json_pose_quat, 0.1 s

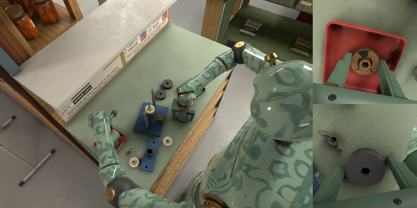R 384 -135 15, 0 0 -100, -91 -42 0, 76. L 565 184 19, 0 0 -100, -100 -9 0, 45. Base. Camera 126 295 942, 38 -37 -85, -76 -65 -5
{"right": {"position": [0.384, -0.135, 0.015], "rotation": [0.001, -0.844, 0.537, -0.001], "gripper": 0.076}, "left": {"position": [0.565, 0.184, 0.019], "rotation": [0.000, -0.738, 0.675, -0.001], "gripper": 0.045}, "base": [0.000, 0.000, 0.000]}

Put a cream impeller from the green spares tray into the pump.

{"right": {"gripper": 0.053}, "left": {"position": [0.565, 0.184, 0.018], "rotation": [0.000, -0.738, 0.675, 0.000], "gripper": 0.062}}
